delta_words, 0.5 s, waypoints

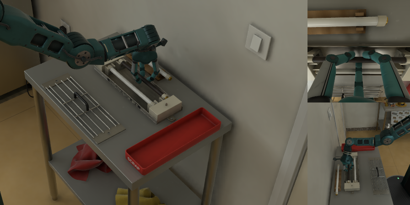R 5 1188 1422, 0 100 0, 16 0 -99, 21, tips 0 -20 153, 17 10 153, -15 9 158. Base. Camera 1228, 2 68 73, 100 -4 0

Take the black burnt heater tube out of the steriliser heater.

R left 41 up 39 near 21 tipaway 0 close 15t500503499i497498499m511493495 B500500500
